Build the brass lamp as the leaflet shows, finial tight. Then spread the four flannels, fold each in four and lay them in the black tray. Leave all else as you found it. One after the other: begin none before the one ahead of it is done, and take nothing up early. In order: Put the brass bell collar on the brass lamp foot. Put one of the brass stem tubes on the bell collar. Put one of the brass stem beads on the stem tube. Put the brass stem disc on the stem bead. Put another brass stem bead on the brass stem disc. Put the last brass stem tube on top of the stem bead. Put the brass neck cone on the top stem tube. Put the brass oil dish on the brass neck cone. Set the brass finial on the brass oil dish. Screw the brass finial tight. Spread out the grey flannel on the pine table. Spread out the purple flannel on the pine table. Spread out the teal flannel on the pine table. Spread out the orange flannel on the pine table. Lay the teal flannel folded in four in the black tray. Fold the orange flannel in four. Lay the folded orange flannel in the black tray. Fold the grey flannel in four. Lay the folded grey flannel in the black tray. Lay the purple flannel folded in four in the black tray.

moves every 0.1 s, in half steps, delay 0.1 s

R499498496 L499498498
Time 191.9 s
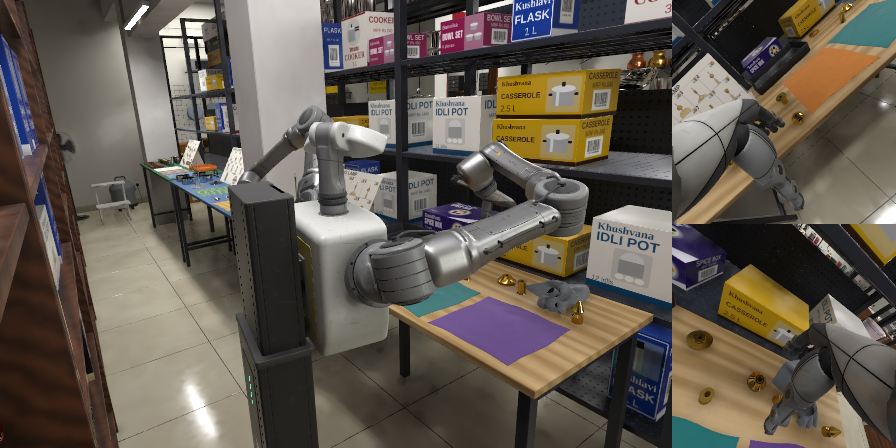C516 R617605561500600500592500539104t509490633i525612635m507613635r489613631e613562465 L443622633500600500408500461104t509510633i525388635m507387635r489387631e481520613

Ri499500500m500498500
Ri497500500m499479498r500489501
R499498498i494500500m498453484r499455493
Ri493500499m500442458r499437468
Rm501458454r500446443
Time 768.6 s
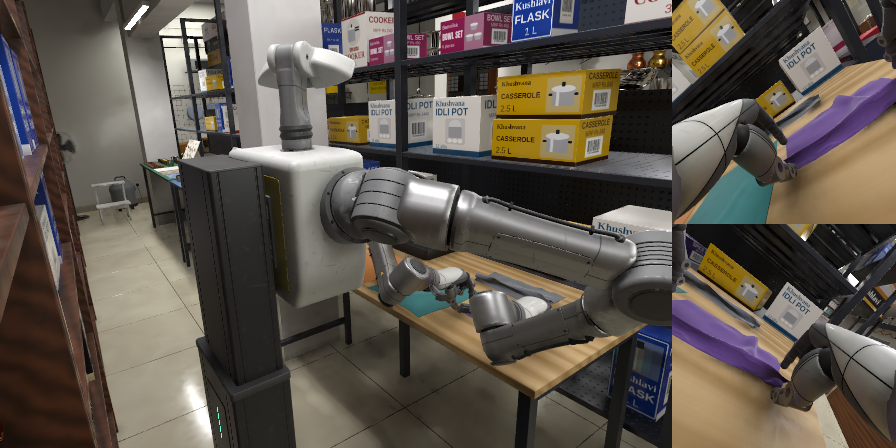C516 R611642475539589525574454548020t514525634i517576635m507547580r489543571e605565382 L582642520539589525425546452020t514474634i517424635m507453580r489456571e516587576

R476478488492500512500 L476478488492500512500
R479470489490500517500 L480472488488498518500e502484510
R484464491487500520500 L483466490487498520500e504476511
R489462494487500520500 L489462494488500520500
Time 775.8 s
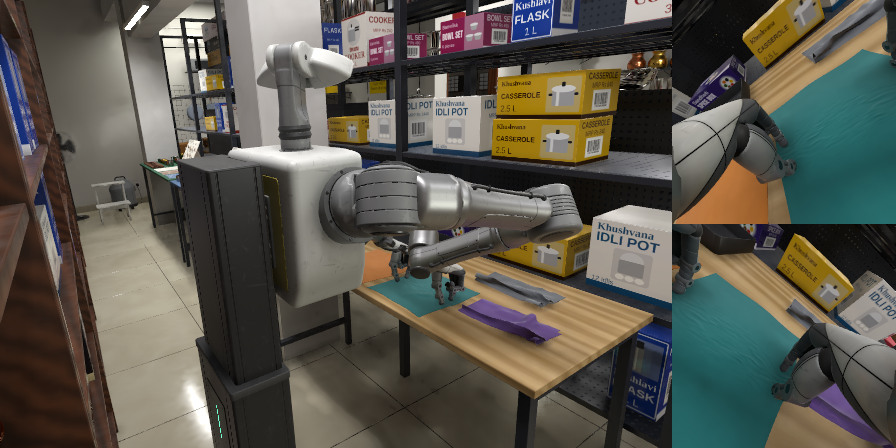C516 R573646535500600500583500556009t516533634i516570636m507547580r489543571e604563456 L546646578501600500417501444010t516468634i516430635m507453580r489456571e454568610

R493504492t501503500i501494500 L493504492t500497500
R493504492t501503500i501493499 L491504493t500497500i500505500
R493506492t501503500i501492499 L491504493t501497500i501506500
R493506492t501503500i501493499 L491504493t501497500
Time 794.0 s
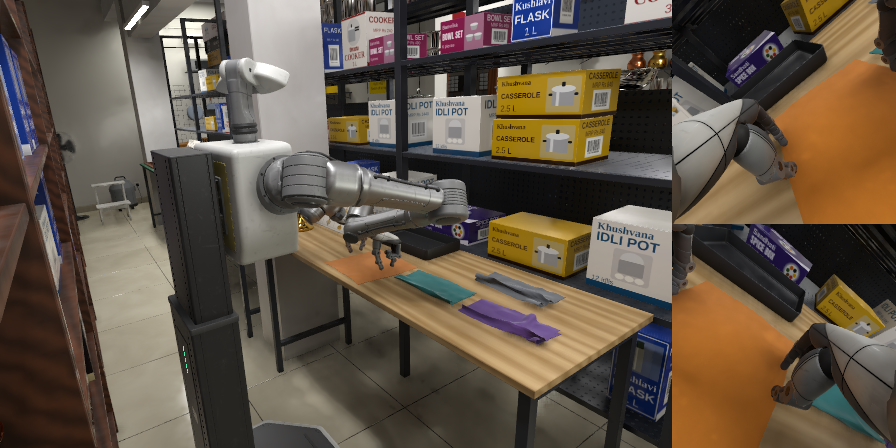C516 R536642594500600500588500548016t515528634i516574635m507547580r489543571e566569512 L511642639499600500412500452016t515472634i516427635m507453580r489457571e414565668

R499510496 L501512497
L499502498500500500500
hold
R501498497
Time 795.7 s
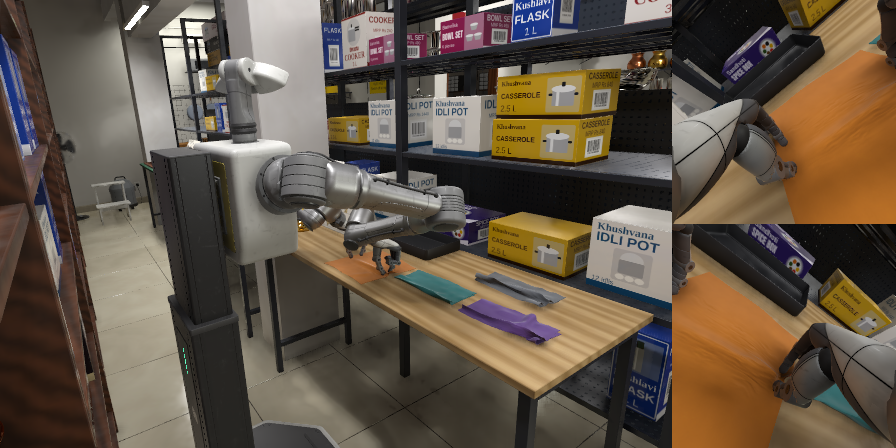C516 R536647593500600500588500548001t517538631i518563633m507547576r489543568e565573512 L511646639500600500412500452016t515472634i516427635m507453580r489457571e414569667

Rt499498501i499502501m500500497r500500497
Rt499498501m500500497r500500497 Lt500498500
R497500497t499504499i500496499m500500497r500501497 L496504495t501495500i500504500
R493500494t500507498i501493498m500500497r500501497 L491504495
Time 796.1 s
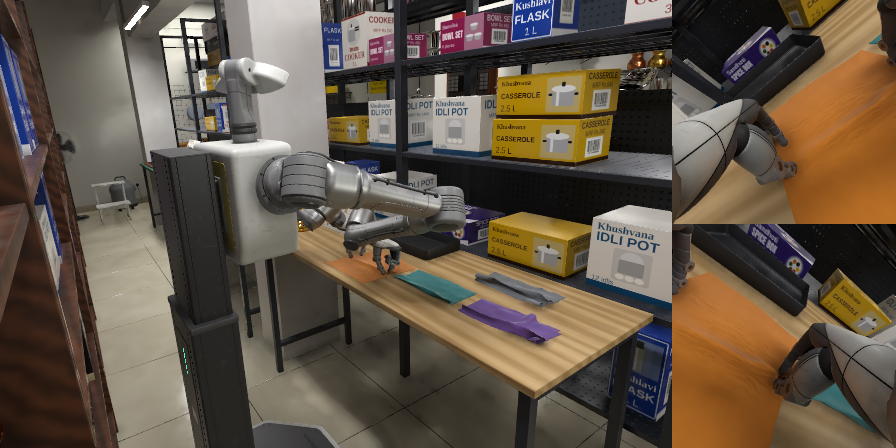C516 R535647593500600500588500548000t517539632i517563633m507547572r489544564e565573512 L511646638500600500412500452015t515471634i516427635m507453580r489457571e414569667

R491500493t500507498m500500497 L491504495t501495500
R493500494t500505499i501495499m500501498r500501498 L491504495t501495500i500505500
R493500494t499504499m500501498r500501498 L491504493e501496502
R493500494t499504499i500496499 L491504493t501496500i501505500
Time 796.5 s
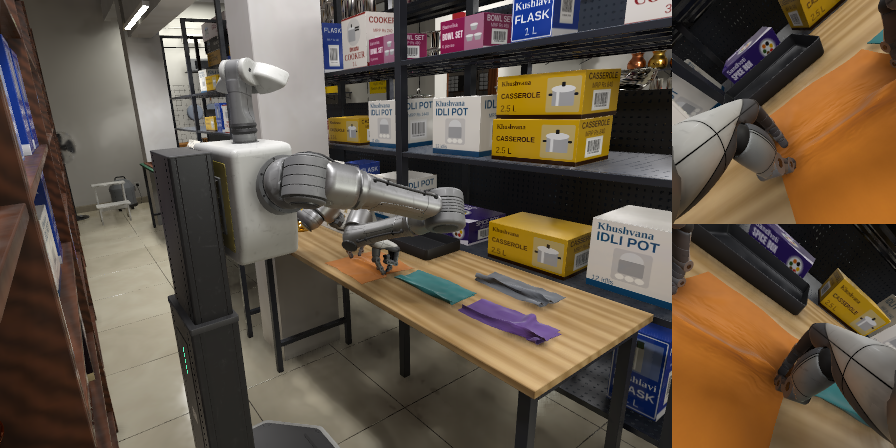C516 R534647592500600500588500548000t518543631i518559633m507548569r489545561e564573512 L509646638500600500412500452007t516465634i516431636m507453581r489457571e413568667

R493500494t499504499i500495498r500501499 L491504493t501496500i501506500
R493500494t500505499 L491504495t501496500i501506500
R494500496t500505499 L491504495t501496500i501506500
R494500496t500505499 Lt501496500i501507500
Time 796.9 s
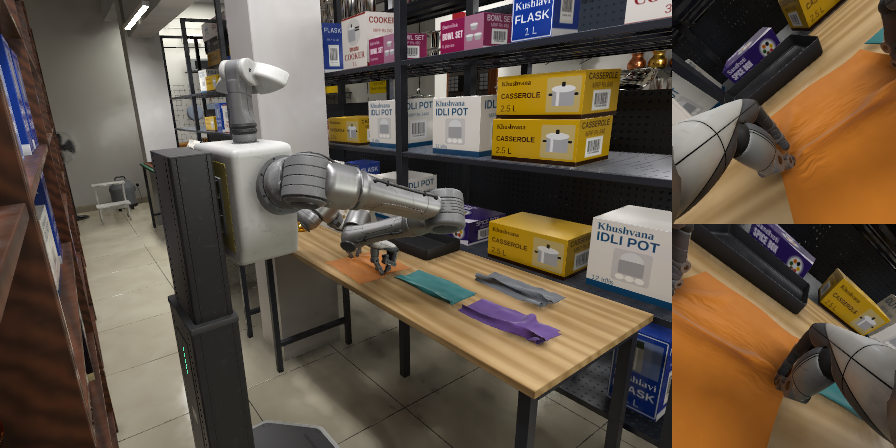C516 R533647592500600500588500548000t518544631i518559633m508548568r489546560e564574512 L508646637500600500412500452000t517461634i517436636m507453581r489457571e413568667

Rt499504499i501494499 L494504496t501496500i501507500
Rt499504499 Lt501496500i501507499
Rt499505499i501493498 Lt501496500i501508498
Rt500506498i501493497 Lt501495500i501506499
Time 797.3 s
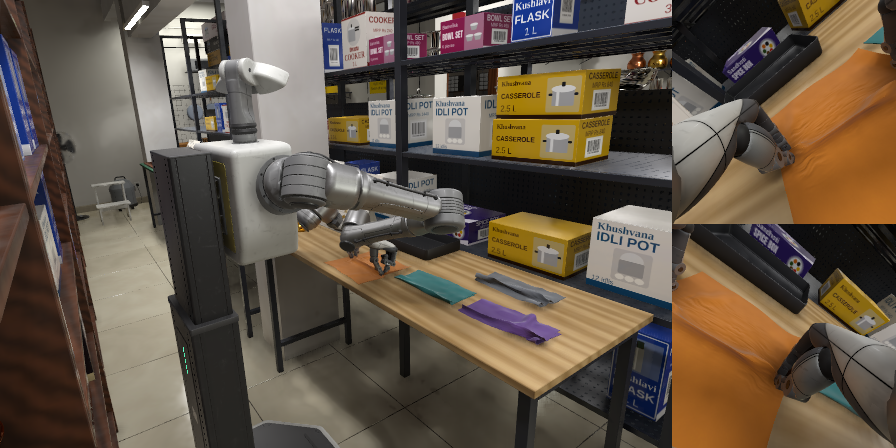C516 R532647592500600500588500548000t518544632i518559633m508548568r489546560e564574512 L508646637500600500412500452000t517457635i518441636m507453581r489457571e412568667

Rt500507498i501492497 Lt501494500i500503499
Rt500507498 Lt501494498i501509498m500500499r500500499
Rt500506498 Lt501487495i502515495m500500497r500500497
Rt500506498 Lt502482493i503521492m500500496
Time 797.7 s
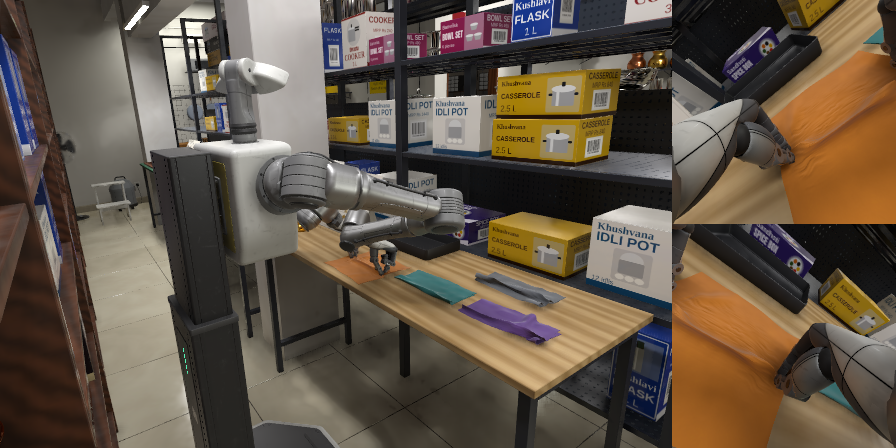C516 R532647592500600500588500548000t518544632i518559634m508548568r489546560e564574512 L508646637500600500412500452000t517457635i517441637m507453579r489457570e412568667

R501500497t500507498 Lt502482494r500500497
R501496497t500507498 L499500498t502482494m500500497r500500497
R502492499t500507498e503488503 L499496498t502482494m500500497r500500497
R502486499500498500500t500507497i501491497 L499488498t502482494m500500497r500500497
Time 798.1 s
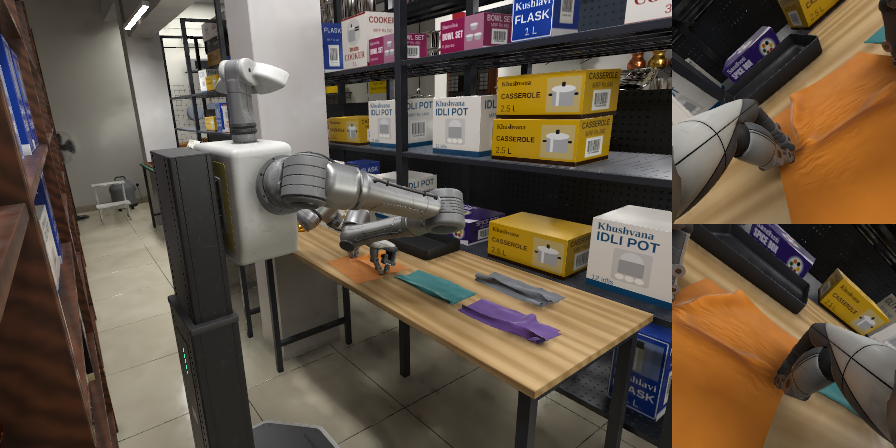C516 R533646592500600500588500548000t518546632i518557633m508548568r489546560e564573512 L508646637500600500412500452000t517456635i525442637m507453575r489457566e412568667

R501480497t500506498i501493498 L499480496t502482494m500500497r500499497
R501476497t500507498 L499476496500498500500t502482493i496519492m500500497r500499497
R504476499t499495502i499506502m499499512r500497511 L499478498t502483493m500500497r500499497
R504478499t499498502i499503502 L498478501t502483493m500500497r500499497
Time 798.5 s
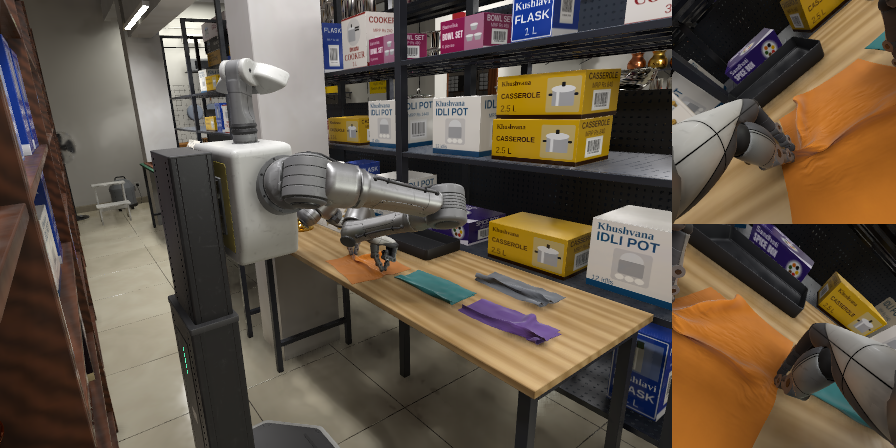C516 R533642592500600500587500549000t518544633i518558634m507547570r489545563e566570512 L508642637500600500413500451000t517456635i525442637m507453571r489455563e412565668

R501480497500498500500t500500502i500501502 L499478498t502482494m500500497
R501478497i500497501 L499478498t502482494m500499498r500499499
R502478499t501504500i501495500 L499478498t502482494m500499498r500499499
R502484499t501505499i501495499 L499484498t502482494m500499499
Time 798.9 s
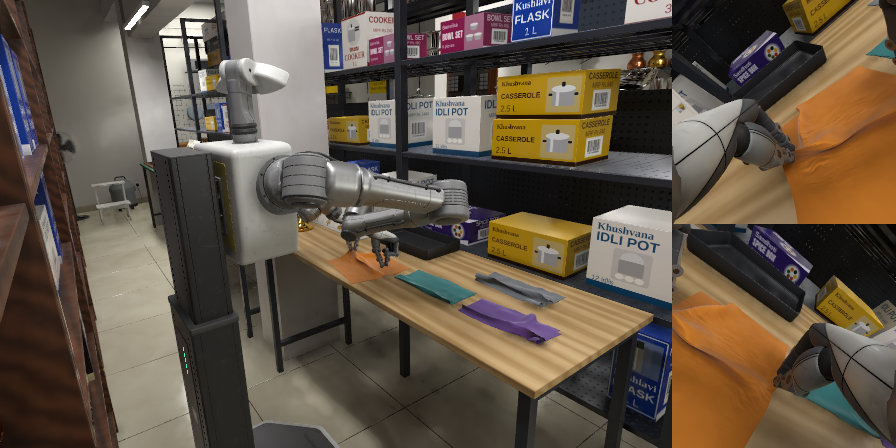C516 R534637592500600500587500550000t517544635i518558636m507547580r489543571e566567512 L507638637500600500413499451000t517456635i525442637m507452568r489454560e411562668

Rt501511496i502489496m500500498r500501498 L499492498502498499500t502482494
Rt501508498i501493498m500500496r500500497 Lt502482494
Rt501506498i501495498r500500497 L499498498500500500500t502483493
Rm500500497r500500497 Lt502483493
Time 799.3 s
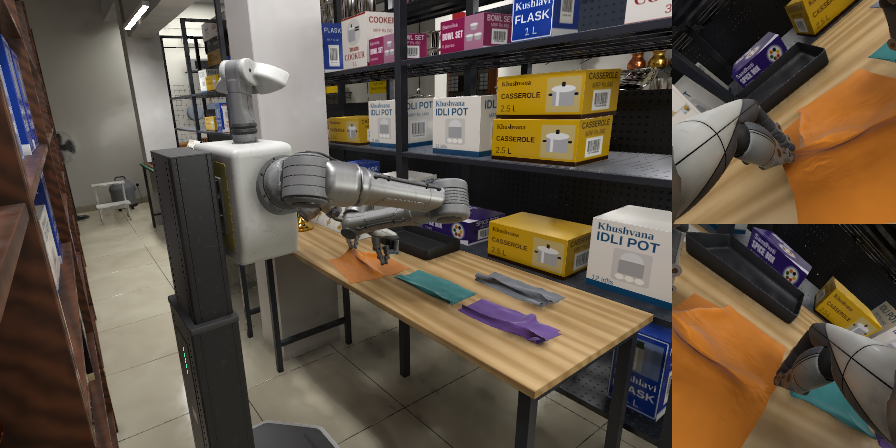C516 R534637592500600500587500550000t518545635i518557636m507547576r489543569e567567512 L507637637500600500413500450000t517456635i525442637m507452568r489454560e411562668

Rt501504498i501495498m500500497r500501497 Lt502483493
Lt502482494
Rt501503499i500496499 Lt502482494
Rt499496500i499503500m500500502r500500501 L499502498t502482494
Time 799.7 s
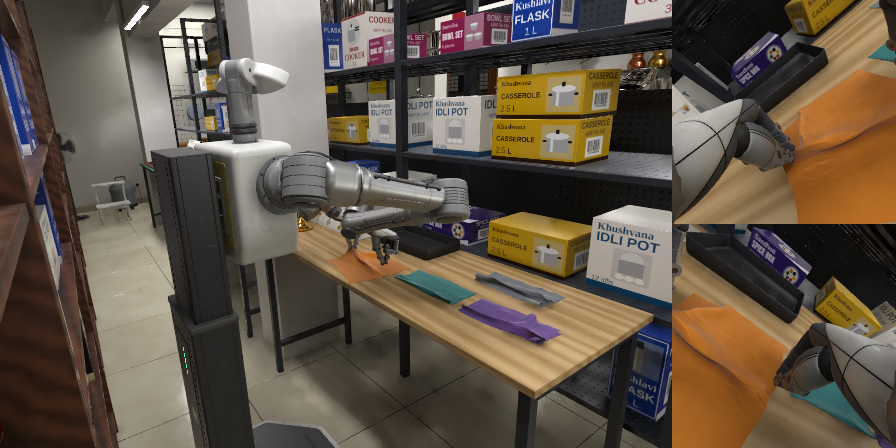C516 R534637592500600500587500550000t518545634i518558636m507547574r489544566e567567512 L507637637500600500413500450000t517456635i525442637m507452568r489454560e411562668

Rt498486500i499513500m500500505r500499504 L499506498t502482494
Rt497481499i498519500m500500506r500499505 L499508498t502482494
R502500499t497484500i498516500m500500502 L499510498t502483494
Rt499492500i499508500m500500502r500500502 L499512496t502483493
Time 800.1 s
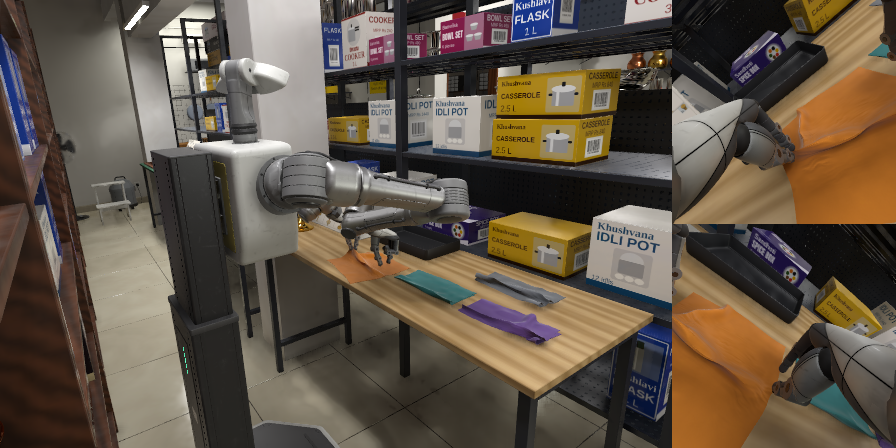C516 R534637592500600500587500550016t515528634i516574636m507547579r489543570e567567512 L507639638500600500413500450000t517456635i525442637m507452568r489454560e411563668

L499512496t502483493
L499512498t502483493
L499512498t502482494
R502500499 L499512498t502482494
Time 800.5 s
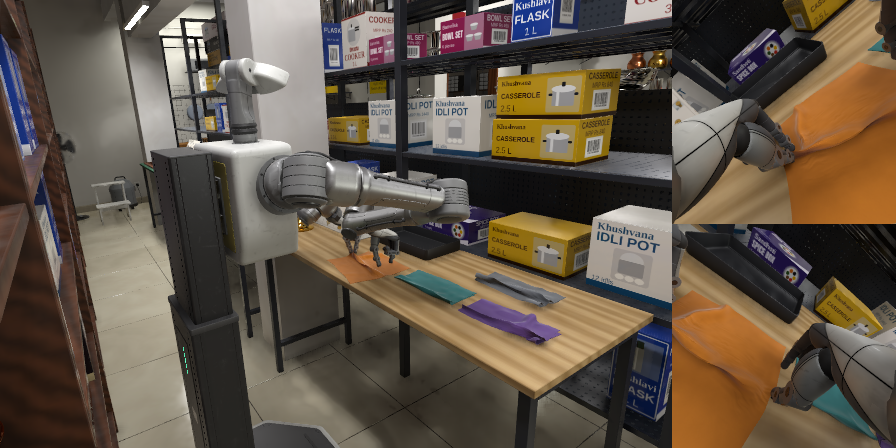C516 R534637592500600500587500550020t514526634i516576636m507547580r489543571e567567512 L507642638500600500413500450000t517457635i524443637m507452568r489454560e411566668

L499510498t502482494
L499508498t502482494
L499506498t502482494
Lt502482494
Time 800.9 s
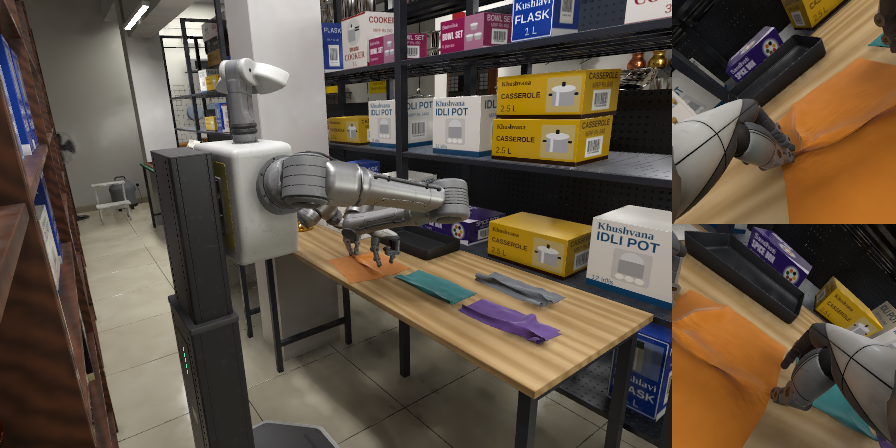C516 R534637592500600500587500550020t514526634i516576636m507547580r489543571e567567512 L507644638500600500413500450000t517456635i525442637m507452568r489454560e411567667

Lt502483493
Lt502483493
Lt502483493
Lt502482494
Lt502482494
Lt502482494
R495502498 Lt502482494
R491506499499502498500 Lt502482494
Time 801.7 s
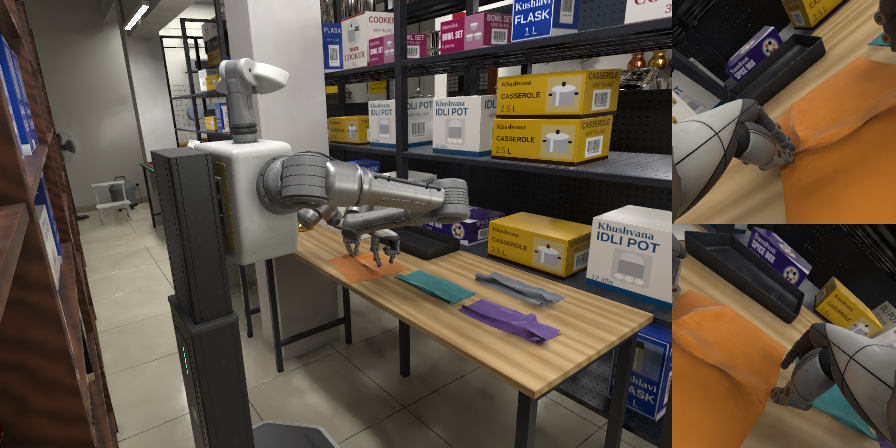C516 R534637592500600500587500550020t514526634i516576636m507547580r489543571e566568512 L507644638500600500413500450000t517456635i525442637m507452568r489454560e411567667

R488512498501504497500 Lt502482494
R487514499502504499500 Lt502483493
R485514500502504499500 Lt502483493
R484514498501504497500 Lt502483493
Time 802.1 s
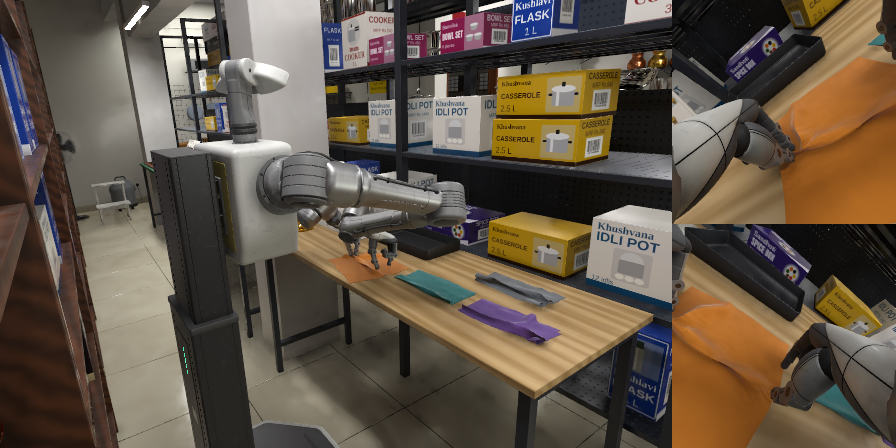C516 R532640593501600501588499547020t514526634i516576636m507547580r489543571e564571514 L507644638500600500413500450000t517456635i525442637m507452568r489454560e411567667

R487514499501504497500 Lt502482494
R489516500 Lt502482494
R495520498 Lt502482494
R499520496 Lt502482494
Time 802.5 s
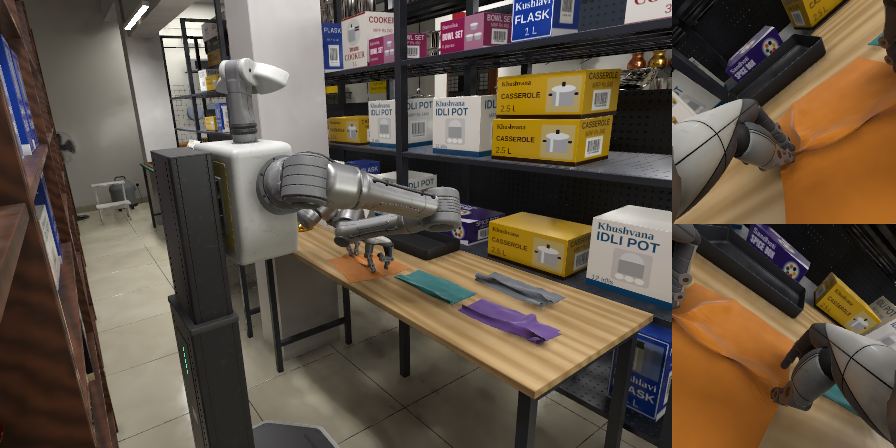C516 R529644593502600501589498545020t514526634i516576636m507547580r489543571e562575515 L507644638500600500413500450000t517456635i525442637m507452568r489454560e411567667

R499514496e497504503 Lt502482494
R499508498 Lt502482494
Lt502483493
Lt502483493
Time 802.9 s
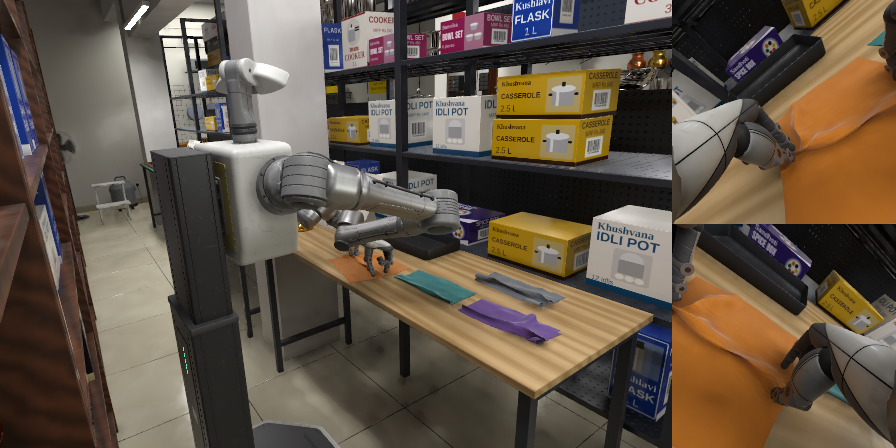C516 R529646593502600501589498545020t515526634i516576636m507547580r489543571e562575516 L507644638500600500413500450000t517456635i525442637m507452568r489454560e411567667

Lt502483493
Ri500499499 L499498498t502482494
Rt500502500i500496499 Lt502482494
R496506495t501505500i500495500 Lt502482494
Rt501504500 Lt502482494
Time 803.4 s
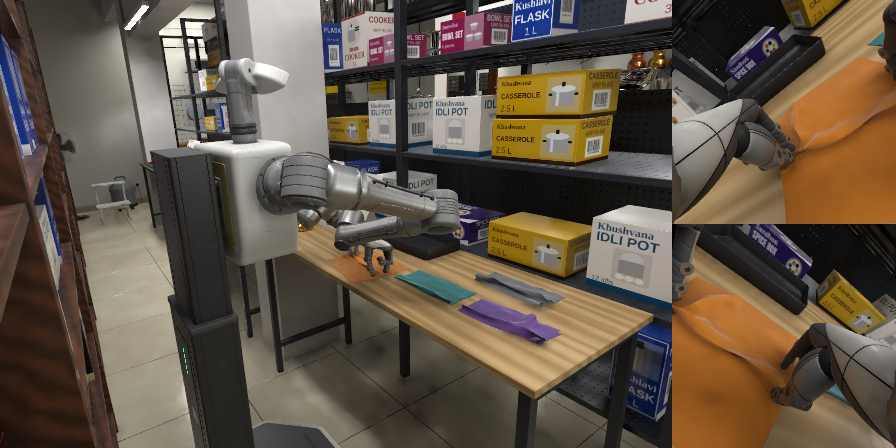C516 R529646593502600501589498545017t515527634i516573635m507547580r489543571e562575516 L507644638500600500413500450000t517456635i525442637m507452568r489454560e411567667

R496506495t501504500i500496500 Lt502482494
R496506495i500495500 Lt502483494
R494504496t500503501i500495500 Lt502483493
R494504496i500495500 Lt502483493
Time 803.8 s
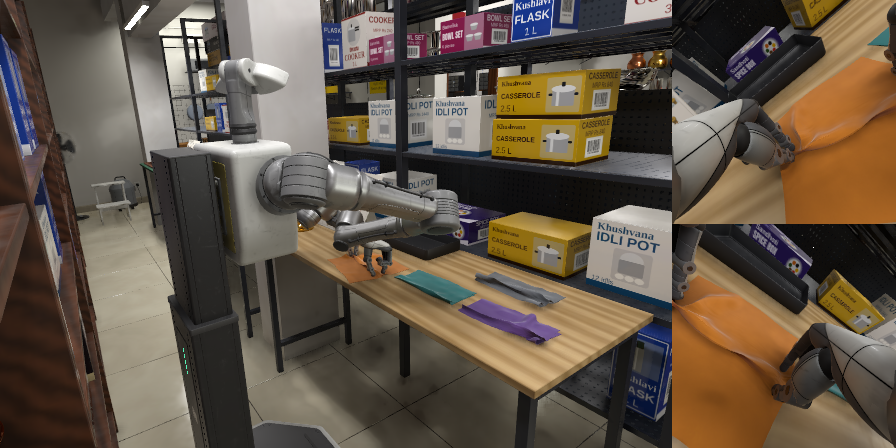C516 R528646592502600501589498545010t515531634i517568636m507547580r489543571e562576516 L507644638500600500413500450000t517456635i525442637m507452568r489454560e411567667

R494504496t500503501i500494500 Lt502483493
R496506495t501504500i501495500 Lt502482494
R496506495t501505500i501494500 Lt502482494
Rt501505500i501494500 Lt502482494
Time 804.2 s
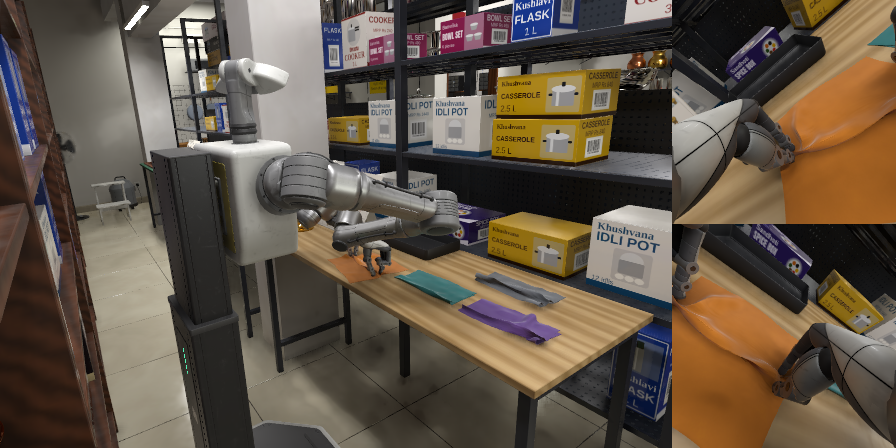C516 R527646592502600501589498546004t516535634i517563636m507547580r489543571e562576516 L507644638500600500413500450000t517456635i525443637m507452568r489454560e411567667

Rt501505500i501494500 Lt502482494
Rt500501500i501492499 Lt502482494
Ri501492498 Lt502482494
Rt500503499i500496499 Lt502483493
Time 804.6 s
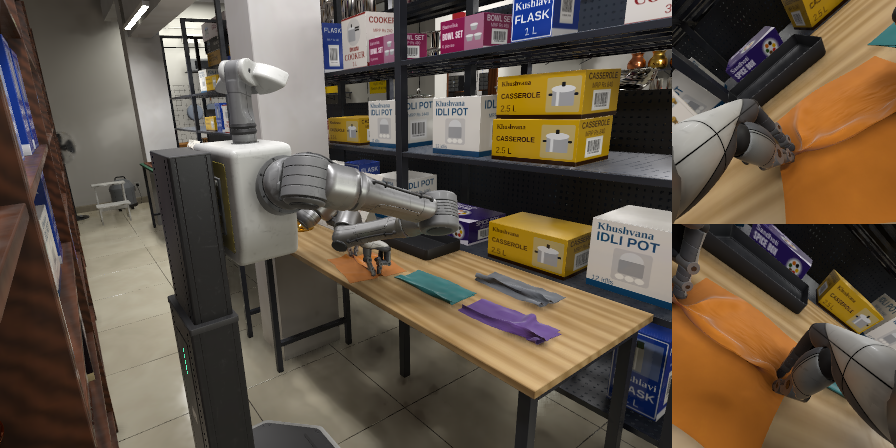C516 R527646592502600501589498546000t516536635i518556636m507547580r489543571e562576516 L507644638500600500413500450000t517456635i525442637m507452568r489454560e411567667

Rt501509498i501493498m500500499r500500499 Lt502483493
Rt502514496i502489496m500500496r500500497 Lt502483493
Rt501516495i502486494 Lt502482494
Rt501516495i502486494m500500497r500500497 Lt502482494
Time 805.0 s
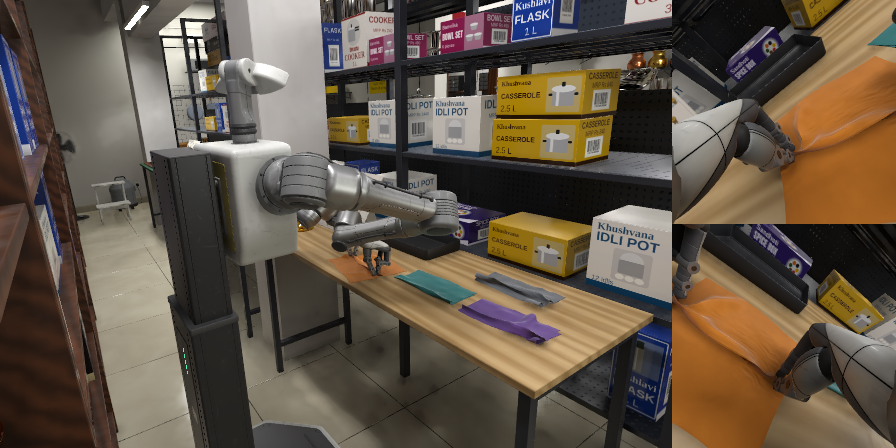C516 R527646592502600501589498545000t517539634i518554635m507547577r489543569e562576516 L507644638500600500413500450000t517456635i524443637m507452568r489454560e411567667

R501504497t502515495m500500497r500500497 Lt502482494
R501500497t502515495m500500497r500500497 L499494498t502482494
R504494499t502515495m500500497r500500497 L499490498t502482494
R506486498500498500500t502515495m500500497r500501497 L499486498t502482494
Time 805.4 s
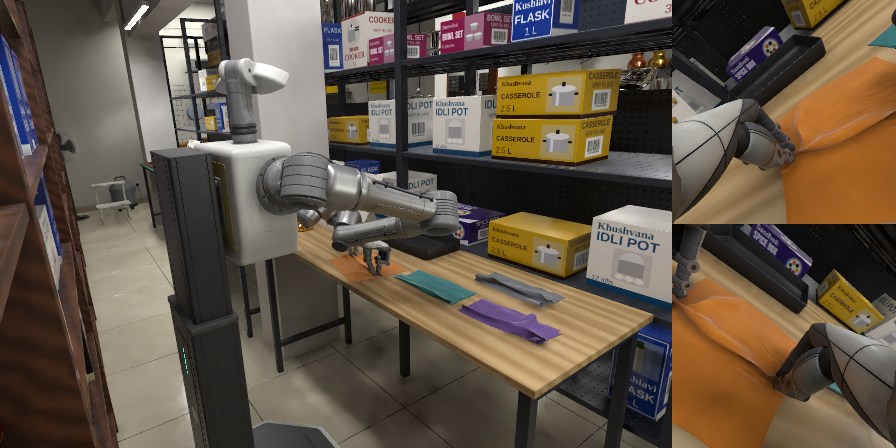C516 R527646592502600501589498545000t517540634i518554635m507547574r489544565e562576516 L507643638500600500413500450000t517456635i525442637m507452568r489454560e411567668

R506480498t501515495m500500497r500501497 L499484498t502483493
R506478498500498500500t502515495m500500497r500501497 L499484498t502483493
R506478500500498500500t501515495m500500497 L499484498t502483493
R506480500501498502500t502515495m500501497r500501498e506480500 L499482498t502482494
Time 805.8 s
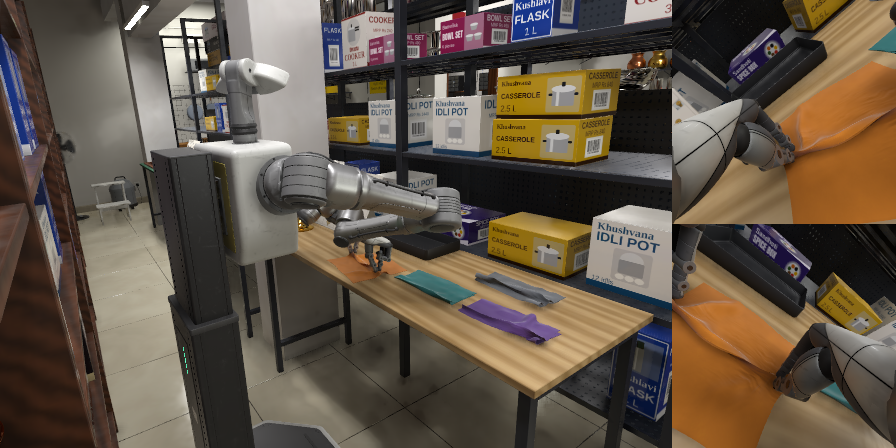C516 R529642592502600501588498547000t517540634i518554635m507547570r489545562e563573515 L507640638500600500413500450000t517456635i524443637m507452568r489454560e411565668

R506480500501498502500t502515495 L499484498t502482494
R508480499498498501500t502515495m500501499r500502499 L499484498t502482494
R507480497498498501500t502515495 L499484498t502482494
R506478498500496500500t502515495 L499484498t502482494
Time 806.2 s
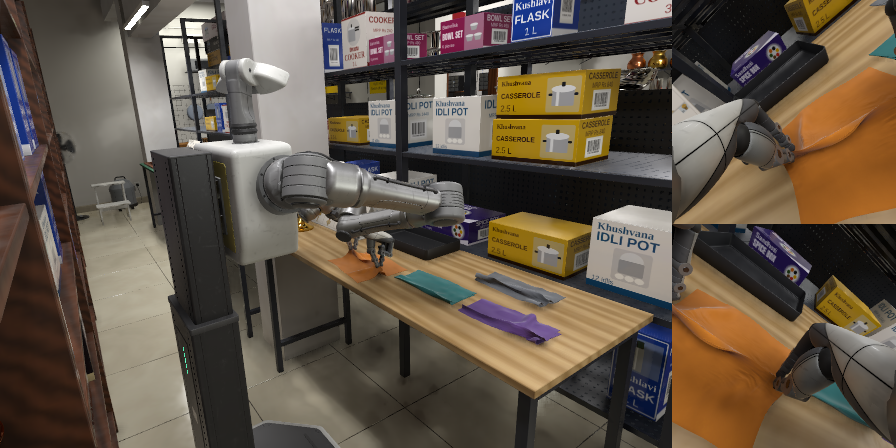C516 R531638592501600500588499548000t517540634i518554635m507548568r489547560e565569514 L507637638500600500413500450000t517456635i525442637m507452568r489454560e411563668

R504482500t502515495 L501486497t502482494
R504486499501498502500t501515495 L501488497t502483493
R504490499t501515495 L499490498t502483493
Rt501515495 L499494498t502483493
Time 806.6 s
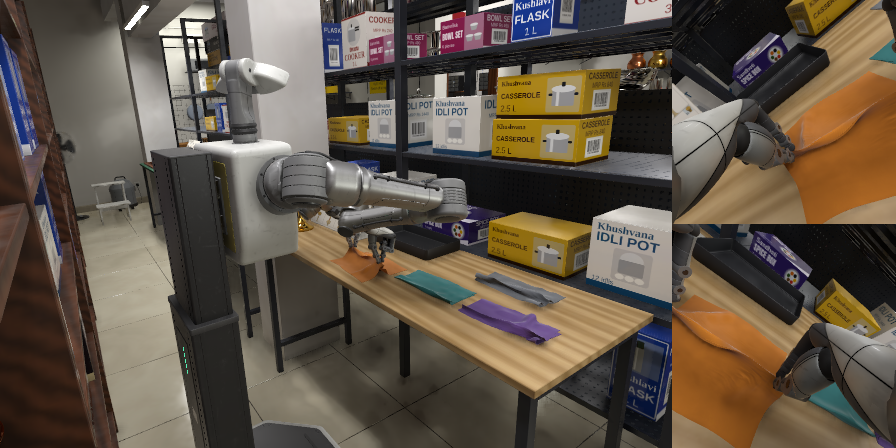C516 R531635593500600500587500550000t517540634i518554635m507549568r489547560e566567513 L507635638500600500413500450000t517456635i525443637m507452568r489454560e410561669

Rt501515495 Lt502482494
Rt501515495 Lt502482494
Rt501515495 Lt502482494
Rt501515495 Lt502482494
R499498496t501515495 Lt502482494
Rt501515495 Lt502483493
R501494497t501515495 L499494498t502483493
R504488499t501515495 L499486498500498500500t502483493e505488502
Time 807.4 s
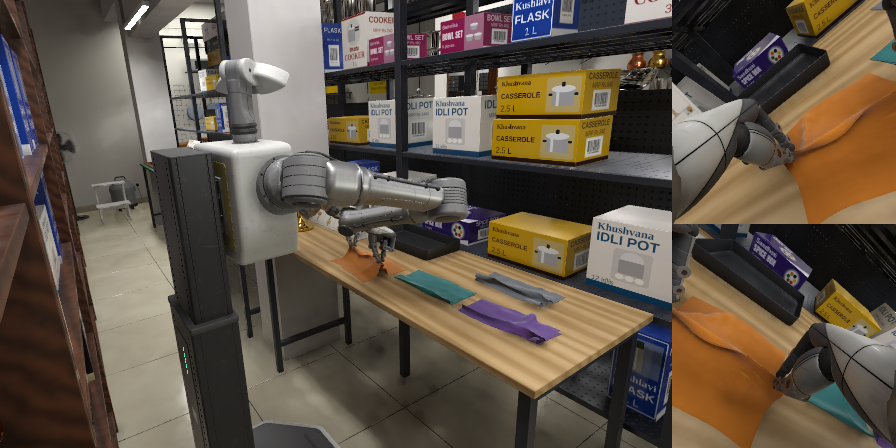C516 R532634593500600500587500550000t517540634i518554635m507549568r489547560e566567513 L507635638500600500413500450000t517456635i525443637m507452568r489454560e410561669

R505478502500498500500t501515495 L502476499t502482494e508480503
R508468503t501515495 L502468499500498500500t502482494
R512462504500496500500t501515495 L502462499500496500500t502482494
R512460504t501515495e509466496 L503458501t502482494
